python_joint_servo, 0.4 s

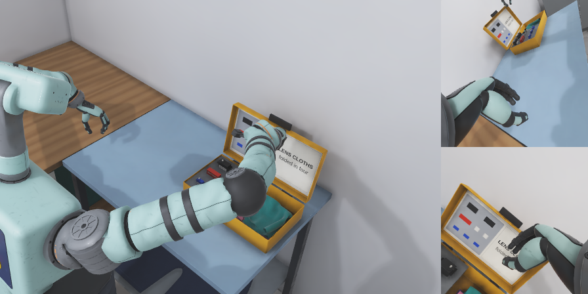R joints 115 68 -114 88 82 -32 74, 673 -246 1043, 24 16 -96, 97 0 24, 17, tips 13 24 105, 18 54 105, 4 54 106. L joints 63 96 -71 114 115 -38 -3, 461 316 913, -5 -6 -100, -77 64 0, 26, tips 13 -20 105, 18 -59 105, 4 -59 105. Torso joints 225. Base. Camera -220 -754 1910, 60 47 -65, 65 -76 6
right.servo_j([2.009, 1.179, -1.982, 1.531, 1.426, -0.565, 1.284])
right.gripper.move(0.017)
right.move_thumb(0.013, 0.024, 0.105)
right.move_index(0.018, 0.054, 0.105)
right.move_middle(0.004, 0.054, 0.106)
left.servo_j([1.100, 1.669, -1.231, 1.983, 2.014, -0.671, -0.060])
left.gripper.move(0.026)
left.move_thumb(0.013, -0.020, 0.105)
left.move_index(0.018, -0.059, 0.105)
left.move_middle(0.004, -0.059, 0.105)
torso.move(0.225)
base.move(0.000, 0.000, 0.000)

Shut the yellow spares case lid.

right.servo_j([1.989, 1.063, -1.868, 1.258, 1.862, -0.630, 0.915])
right.move_index(0.018, 0.054, 0.106)
left.servo_j([1.100, 1.669, -1.231, 1.983, 2.015, -0.671, -0.061])
left.move_thumb(0.013, -0.020, 0.104)
